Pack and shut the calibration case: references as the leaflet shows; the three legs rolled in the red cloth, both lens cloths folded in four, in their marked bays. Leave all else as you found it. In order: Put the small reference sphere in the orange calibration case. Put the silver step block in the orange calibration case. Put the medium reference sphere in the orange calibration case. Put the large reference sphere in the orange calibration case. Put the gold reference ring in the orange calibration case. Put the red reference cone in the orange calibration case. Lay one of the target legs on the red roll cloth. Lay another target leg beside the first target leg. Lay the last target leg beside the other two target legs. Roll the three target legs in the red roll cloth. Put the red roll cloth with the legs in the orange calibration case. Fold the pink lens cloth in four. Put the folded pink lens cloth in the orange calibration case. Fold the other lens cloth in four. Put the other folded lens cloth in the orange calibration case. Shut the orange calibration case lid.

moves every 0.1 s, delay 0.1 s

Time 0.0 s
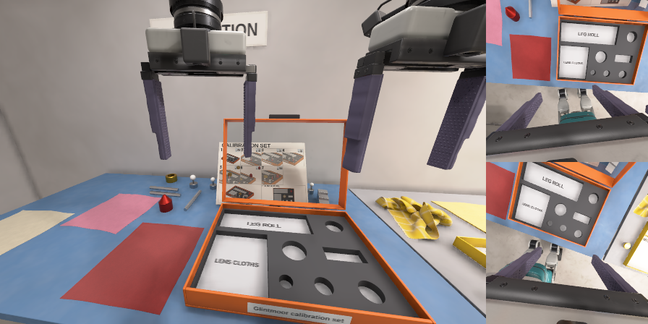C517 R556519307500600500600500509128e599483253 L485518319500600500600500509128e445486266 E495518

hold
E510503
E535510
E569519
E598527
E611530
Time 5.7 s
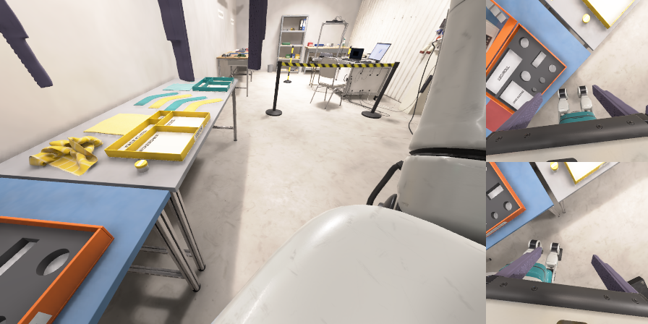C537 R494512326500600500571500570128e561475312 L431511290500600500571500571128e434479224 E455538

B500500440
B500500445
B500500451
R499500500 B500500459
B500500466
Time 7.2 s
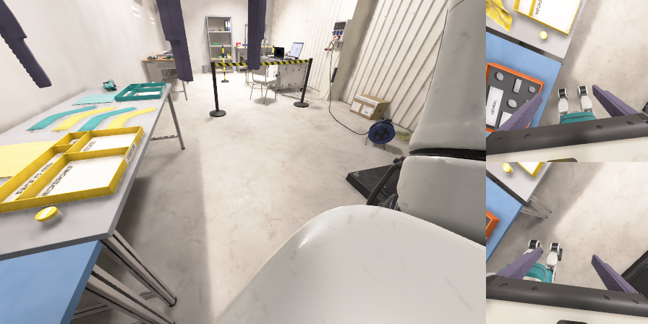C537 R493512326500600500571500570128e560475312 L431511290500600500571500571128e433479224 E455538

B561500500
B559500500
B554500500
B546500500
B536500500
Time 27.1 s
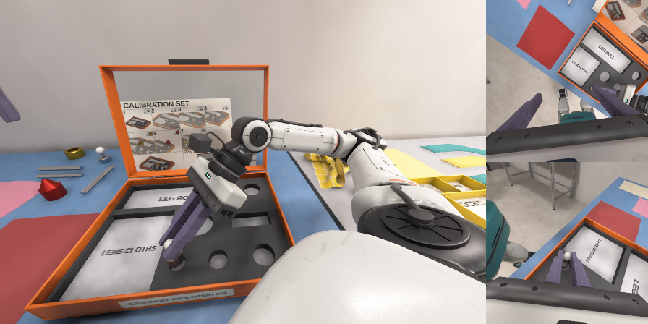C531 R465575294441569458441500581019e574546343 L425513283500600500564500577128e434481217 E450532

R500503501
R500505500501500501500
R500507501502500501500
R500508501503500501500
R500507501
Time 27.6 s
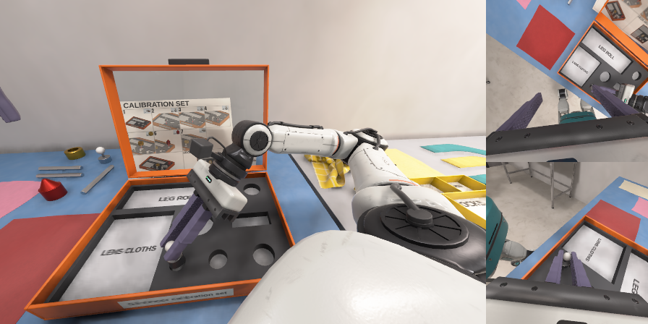C531 R465577295441570460441497581019e575546343 L425513283500600500564500577128e434481217 E450532

R500506501501500501500
R500504501501500501500
R500502500501500500500
hold
hold
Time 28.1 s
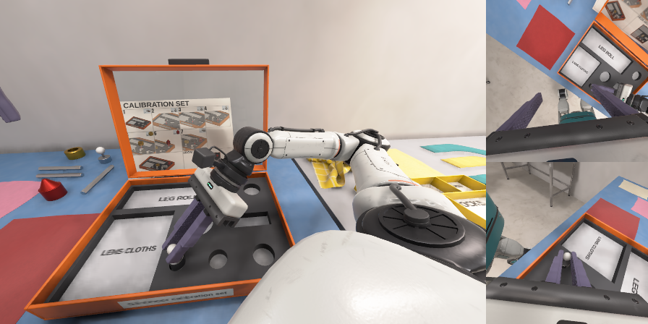C531 R465580295440570461441494581019e576547342 L425513283500600500564500577128e434481217 E450532

R500500500
R500502500
R500503500
R500504500
R500505500
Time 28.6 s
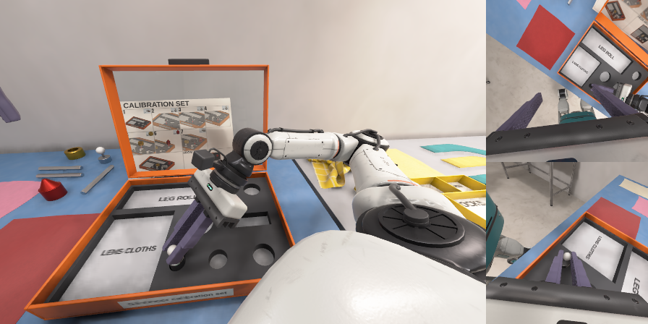C531 R464581295440570461441495581019e576547342 L425513283500600500564500577128e434481217 E450532

R500506500
R500506500
R501505500
R501503500
R500503500
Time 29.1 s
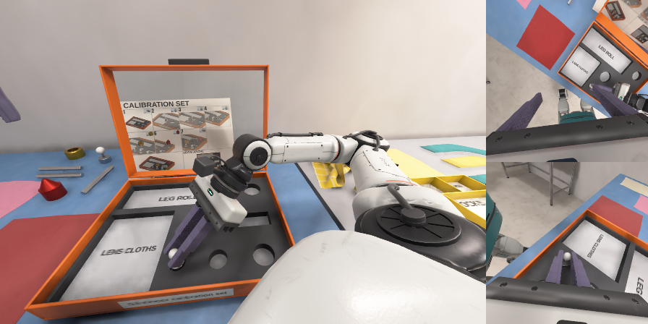C531 R464584295440570461441494581019e576548342 L425513283500600500564500577128e434481217 E450532

hold
hold
R500502500500500499523
R500501500
hold
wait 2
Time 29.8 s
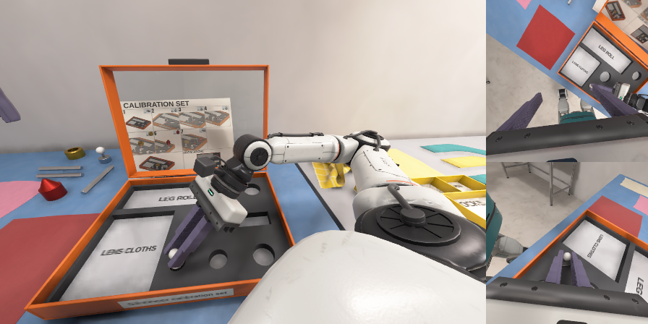C531 R464584295440570461441494581020e576548342 L425513283500600500564500577128e434481217 E450532

hold
hold
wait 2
R502492502
R505484504500500500503
R509475505
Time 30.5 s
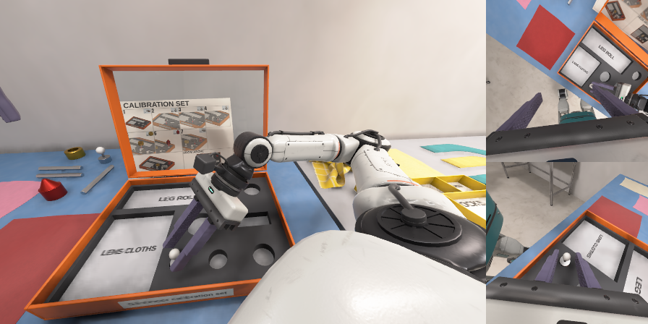C531 R465582295440570461441494581042e577547342 L425513283500600500564500577128e434481217 E450532

R512469507500500500505
R518469513500501500500
R525473519499503500507
R531480523499504499500
R534486526499505499503
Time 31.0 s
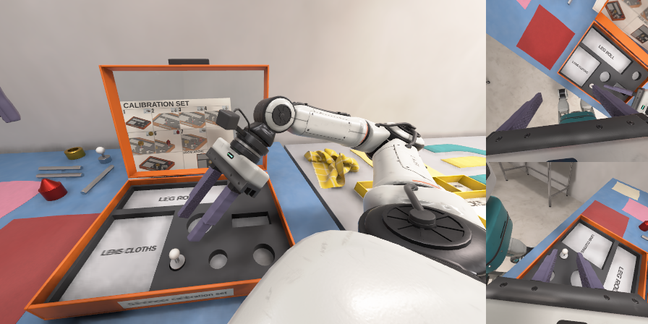C531 R475567303439570463444495583049e586541337 L425513283500600500564500577128e434481217 E450532

R536491528499506499500e540486463
R536494528499506499503
R536495528498506499500
R536495529498506499503
R536495529499506499500
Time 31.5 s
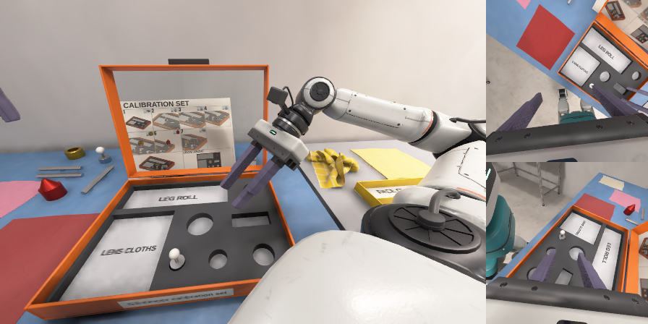C531 R495562318436570469454498589058e606533317 L425513283500600500564500577128e434481217 E450532

R536496529500506498503
R535497530499507498500
R534498531499507499503
R533499532500507499500
R533500533500508499503
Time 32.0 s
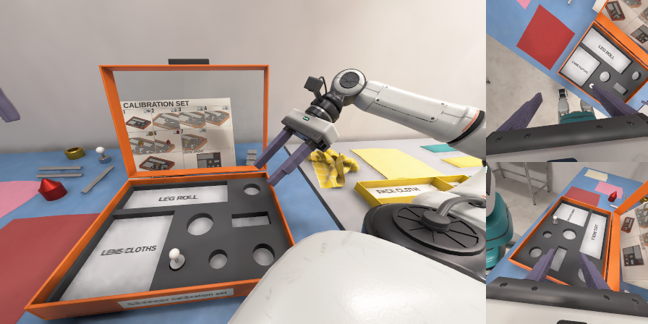C531 R515560335433570476466500594064e614531303 L425513283500600500564500577128e434481217 E450532

R532500535500508500500
R531501535500508500503
R531502536500508499500
R531503536500508499504
R530503536500508500500
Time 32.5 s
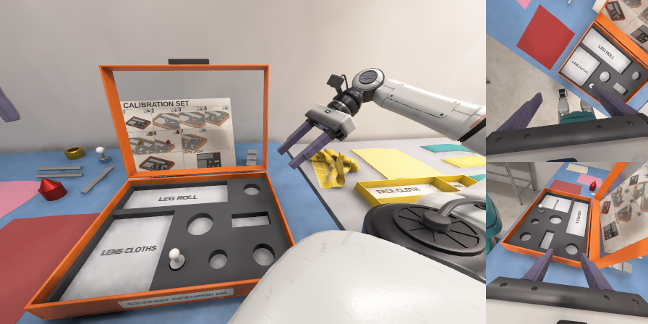C531 R533560354430570486480500598074e615531300 L425513283500600500564500577128e434481217 E450532

R529503536500509500500
R527504538500508500500
R523505540501508500504
R516508542500507500500
R508511544500506500500
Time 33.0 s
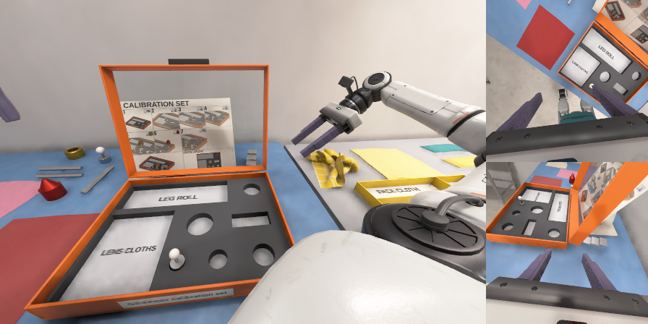C531 R547562375428569497495500600078e613532305 L425513283500600500564500577128e434481217 E450532

R497514544501505500500
R488515543501504500500
R483516542
R479516539500502500500
R470515530
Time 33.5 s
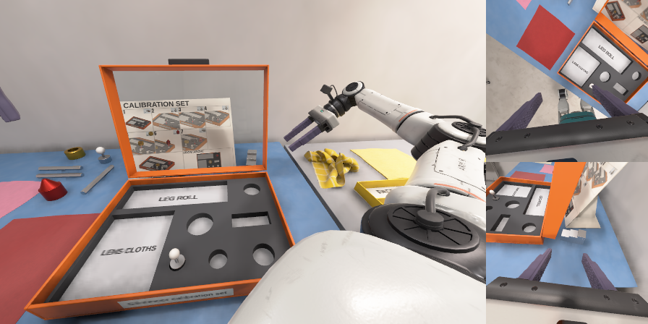C531 R543570399427569501501501600078e602535323 L425513283500600500564500577128e434481217 E450532

R463514520501502500500
R461512511
R463509504
R471506501
R480505500
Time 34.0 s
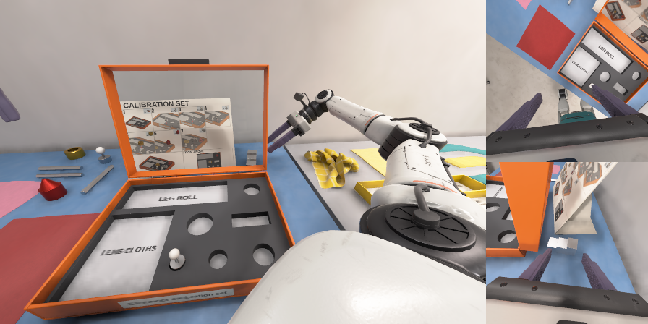C531 R525577406427569502503500600078e593539332 L425513283500600500564500577128e434481217 E450532

R490503500
hold
hold
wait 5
R497501500
R495503500
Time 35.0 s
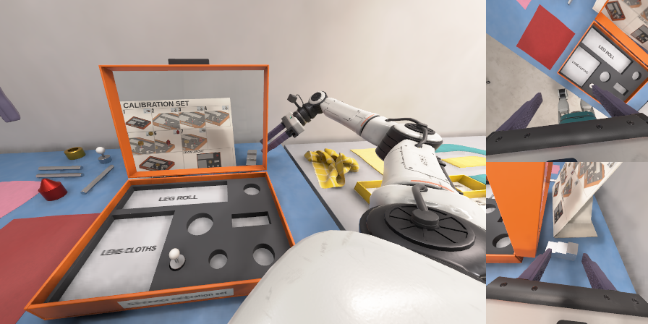C531 R521578406427568503504500600078e591540333 L425513283500600500564500577128e434481217 E450532

R492506500
R490507501
R488508501
R488508501
R488509501
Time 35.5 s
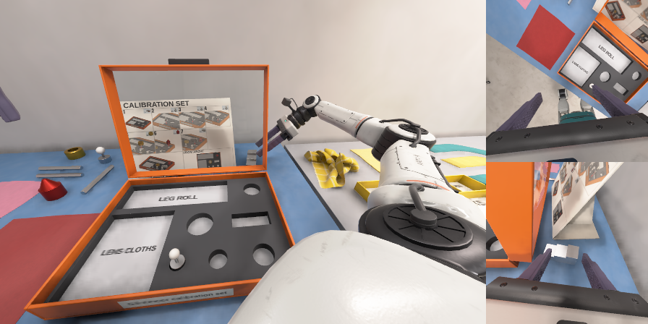C531 R515581407427569502503500600078e590540334 L425513283500600500564500577128e434481217 E450532

R488510500
R489510500
R491508501
R494507501
R496505500
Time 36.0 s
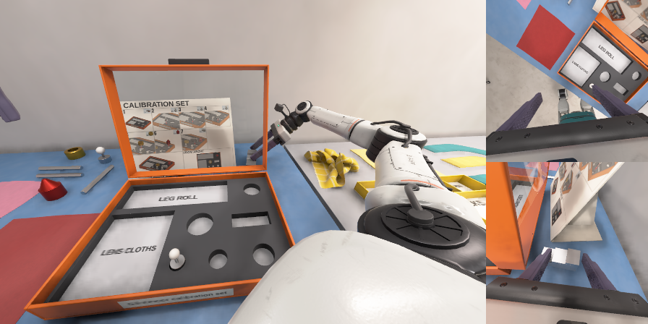C531 R510586407427568502503500600078e588542336 L425513283500600500564500577128e434481217 E450532

R497503500
hold
R500500500
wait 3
R500500500500500500460
R500500500500500500460
R500500500500500500460
hold
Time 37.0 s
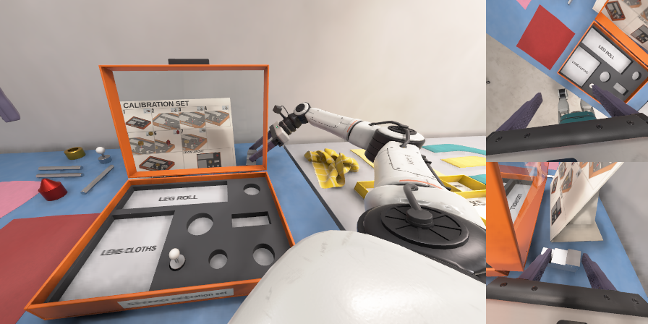C531 R509587407427568503504500600078e587542336 L425513283500600500564500577128e434481217 E450532

R500500500500500500460
R500500500500500500490
R500500500500500500490
R500500500500500500490
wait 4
R500499500
R501497500
R502495500
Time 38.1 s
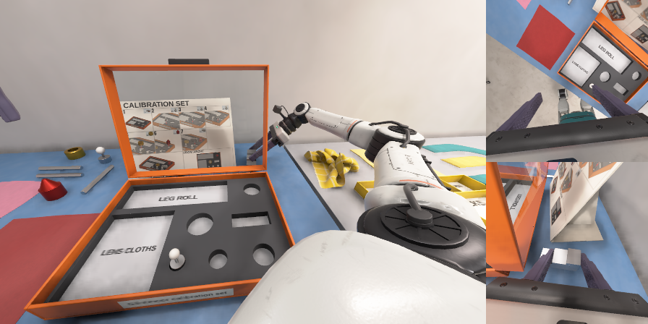C531 R509587407427569503504500600067e587542336 L425513283500600500564500577128e434481217 E450532

R502492500
R502491500
R502492500
R502493500500500501500
R502494500
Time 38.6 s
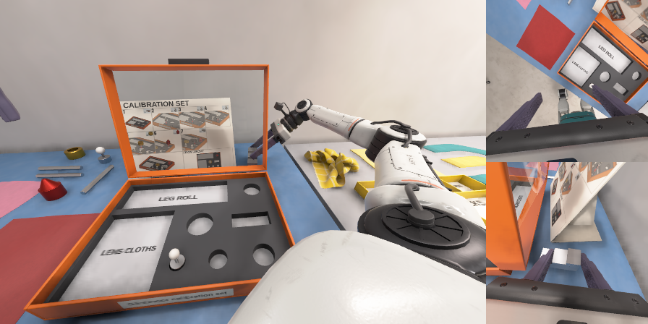C531 R510584407428569502504500600067e588541336 L425513283500600500564500577128e434481217 E450532

hold
hold
R500498499
hold
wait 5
R506497501
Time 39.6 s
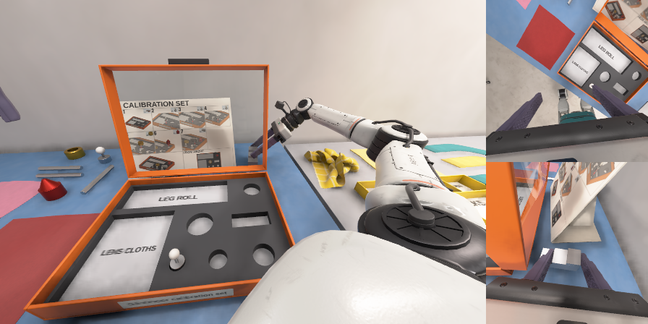C531 R510583407427569503504500600067e588541335 L425513283500600500564500577128e434481217 E450532

R513495502
R520493503
R525492503
R530491503
R533490503
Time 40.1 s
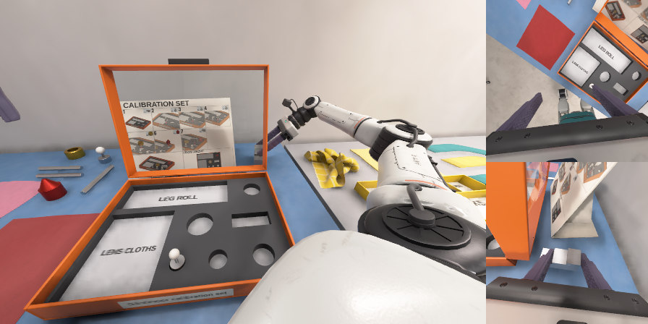C531 R518581408427569503504500600067e589541334 L425513283500600500564500577128e434481217 E450532

R533489500
R533489495
R531489488
R529489482
R526489479
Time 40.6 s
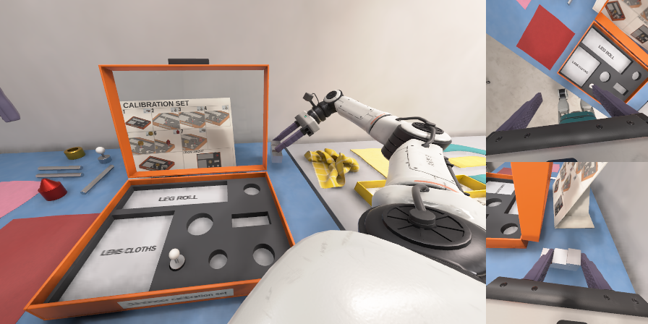C531 R536576406427568503504500600067e595538330 L425513283500600500564500577128e434481217 E450532

R524489477
R521489474e521495474
R516488471500499501500e520494473
R508488468e518492474
R501488467499498500500e515494475
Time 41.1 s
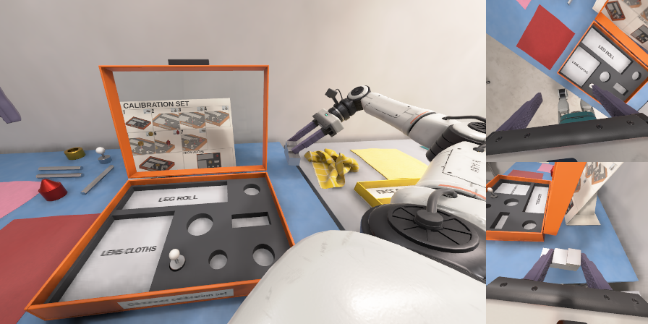C531 R549571393427568503504500600067e606533317 L425513283500600500564500577128e434481217 E450532

R495487467
R492487467500498500500
R490488467
R488489468499498501500
R487489468499498501500
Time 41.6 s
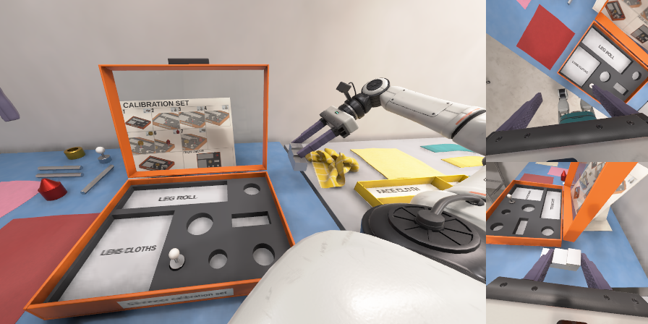C531 R546565375427569502501499600067e614530302 L425513283500600500564500577128e434481217 E450532

R487489469
R486489469500498501500
R484489470
R481491472499498500500
R478492474499498500500
